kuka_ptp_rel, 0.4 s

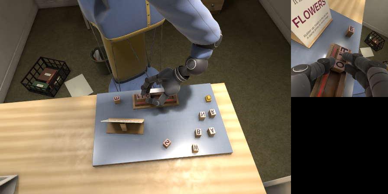R joints 123 1 -138 116 -73 38 4, 550 -151 880, -31 -59 -75, -95 16 27, 16, tips 0 -20 177, 15 15 177, -15 21 178. Torso joints 592. Camera 944 -335 1572, -48 21 -85, 46 89 -4

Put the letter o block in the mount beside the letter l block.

GRIP(20.6)
SET_thumb({thumb_x 0.0, thumb_y -7.3, thumb_z 1.7})
SET_index({index_x 0.0, index_y 3.4, index_z 0.0})
SET_middle({middle_x 0.0, middle_y 10.1, middle_z 2.3})
